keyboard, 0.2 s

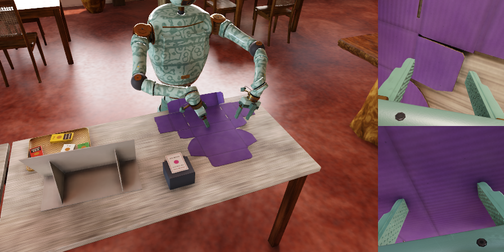R 96 1003 1281, 36 92 14, -35 0 94, 95. L 314 984 1288, -34 94 -10, 88 35 31, 70. Base. Camera 1020, 1 63 77, 100 -1 0

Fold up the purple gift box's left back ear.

L> a3 f2 s2 k2 j6
